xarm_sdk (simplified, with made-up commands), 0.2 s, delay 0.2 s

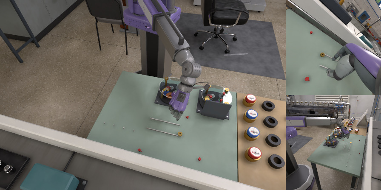R 615 576 85, -1 -2 -100, 100 8 -1, 15, tips 15 24 122, 15 71 123, 7 37 87, -9 32 78, -18 32 70. Base. Camera 1114 718 852, -52 -37 -77, -54 84 -4
arm.set_servo_cartesian([614.6, 576.1, 85.2, -179.3, 1.0, 94.4])
arm.set_gripper_position(137)
arm.move_thumb(15.0, 23.6, 122.3)
arm.move_index(14.9, 70.6, 122.8)
arm.move_middle(6.6, 36.5, 87.0)
arm.move_ring(-8.5, 31.8, 77.9)
arm.move_little(-18.5, 31.9, 70.0)
base.move(0.0, 0.0, 0.0)

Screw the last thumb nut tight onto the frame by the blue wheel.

arm.set_servo_cartesian([665.1, 611.9, 36.9, -180.2, 0.0, 115.5])
arm.set_gripper_position(141)
arm.move_thumb(15.1, 23.1, 122.3)
arm.move_index(14.8, 70.9, 122.8)
arm.move_middle(6.6, 36.5, 86.9)
arm.move_ring(-8.6, 31.7, 77.6)
arm.move_little(-18.2, 31.9, 69.8)
